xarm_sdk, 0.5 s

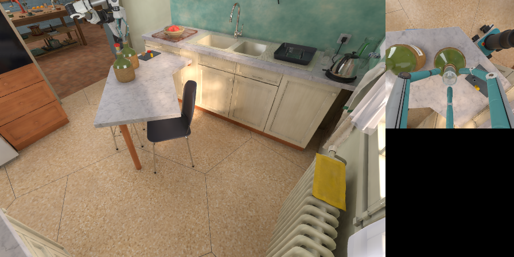R 503 -207 1080, 0 0 -100, -35 94 0, 56, tips 0 -34 199, 30 17 199, -29 17 199. Base. Camera 2306 -1116 1639, -51 52 -69, 72 69 -2
arm.set_servo_cartesian([503.0, -206.9, 1079.6, -179.9, 0.1, -159.7])
arm.set_gripper_position(270)
arm.move_thumb(0.0, -34.5, 199.2)
arm.move_index(29.7, 17.0, 199.2)
arm.move_middle(-29.3, 17.1, 199.4)
base.move(0.0, 0.0, 0.0)

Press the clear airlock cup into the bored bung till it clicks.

arm.set_servo_cartesian([502.7, -205.5, 1073.3, -180.0, 0.0, -160.0])
arm.set_gripper_position(272)
arm.move_thumb(0.0, -34.6, 199.0)
arm.move_index(29.6, 17.0, 199.4)
arm.move_middle(-29.6, 17.4, 199.5)
